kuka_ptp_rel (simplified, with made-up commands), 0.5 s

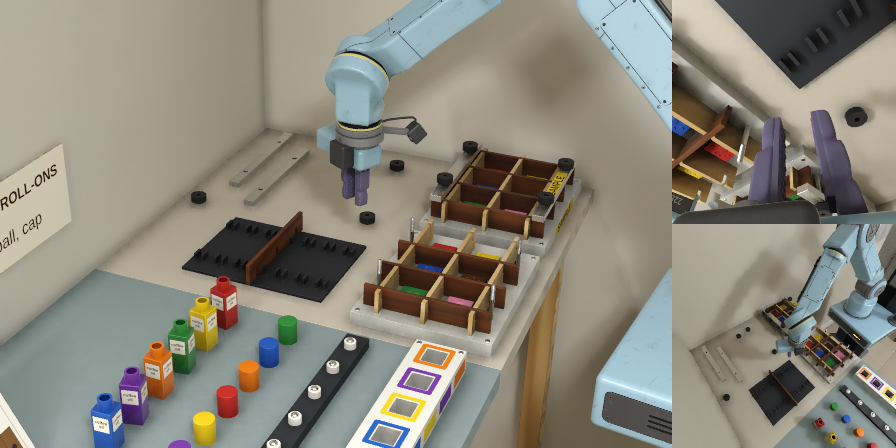R joints 2 39 19 94 -31 58 -61, 596 97 104, 0 0 -100, 93 -36 0, 18. Torso joints 455. Camera -123 1366 855, 45 -75 -48, -86 -52 1

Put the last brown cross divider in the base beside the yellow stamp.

PTP_REL {A1 0.39, A2 13.03, A3 3.59, A4 -21.60, A5 -8.52, A6 11.88, A7 -29.28}
